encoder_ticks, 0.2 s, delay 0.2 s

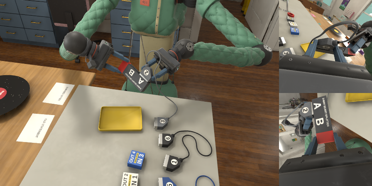R joints 59 17 -36 86 -77 94 30, 819 40 169, -31 79 -52, 33 -43 -84, 49. L joints 56 53 -54 119 -148 34 -122, 844 162 176, 82 -54 -16, -50 -83 26, 50. Torso joints 544. Camera 1565 314 715, -73 -19 -66, -28 96 3
2721,2243,1642,3026,1173,3116,2391,49,2686,2655,1439,3399,359,2438,659,50,544

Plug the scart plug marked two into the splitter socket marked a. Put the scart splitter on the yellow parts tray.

2713,2238,1654,3023,1191,3114,2366,39,2686,2650,1436,3397,352,2446,655,40,544
